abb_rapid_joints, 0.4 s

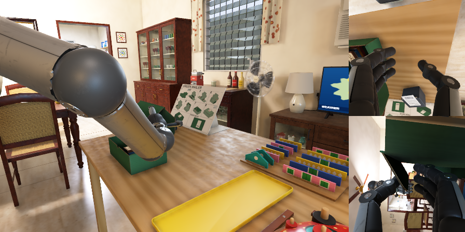R joints 63 51 -110 89 35 33 -115, 589 -87 203, 37 93 5, 13 0 -99, 22, tips 0 -19 144, 23 21 147, 0 21 146, -23 21 147. L joints 106 62 -115 118 -67 3 43, 469 279 177, 7 -16 -98, 20 97 -15, 42, tips 0 30 145, 23 -29 147, 0 -29 147, -23 -29 147. Torso joints 773. Base. Camera 213 -800 411, 54 80 -25, 82 -57 -4
T_ROB_R: MoveAbsJ [62.8,51.3,-109.9,89.3,35.1,32.7,-114.5], vmax, fine, tool0;
T_ROB_R: g_MoveTo 22.1;
T_ROB_R: Set_thumb [0.0,-19.2,143.9];
T_ROB_R: Set_index [23.0,20.8,146.7];
T_ROB_R: Set_middle [0.0,20.6,146.5];
T_ROB_R: Set_ring [-23.0,21.0,146.6];
T_ROB_L: MoveAbsJ [105.8,62.4,-114.6,118.1,-67.1,3.4,43.5], vmax, fine, tool0;
T_ROB_L: g_MoveTo 42.0;
T_ROB_L: Set_thumb [0.0,30.5,145.2];
T_ROB_L: Set_index [23.0,-29.1,146.7];
T_ROB_L: Set_middle [0.0,-29.2,146.9];
T_ROB_L: Set_ring [-23.0,-29.3,146.8];
Set_torso [772.8];
Set_base [0.0,0.0,0.0];

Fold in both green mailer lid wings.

T_ROB_R: MoveAbsJ [65.7,55.2,-110.0,94.1,31.2,31.3,-111.6], vmax, fine, tool0;
T_ROB_R: g_MoveTo 47.8;
T_ROB_R: Set_thumb [0.0,-35.3,142.8];
T_ROB_R: Set_index [23.0,29.6,146.7];
T_ROB_R: Set_middle [0.0,29.4,146.4];
T_ROB_R: Set_ring [-23.0,29.5,146.3];
T_ROB_L: MoveAbsJ [104.6,64.5,-113.0,113.4,-59.5,7.5,20.5], vmax, fine, tool0;
T_ROB_L: g_MoveTo 43.5;
T_ROB_L: Set_thumb [0.0,31.5,145.1];
T_ROB_L: Set_index [23.0,-29.6,146.7];
T_ROB_L: Set_middle [0.0,-29.9,146.8];
T_ROB_L: Set_ring [-23.0,-30.0,146.8];
Set_base [0.0,-0.1,0.0];
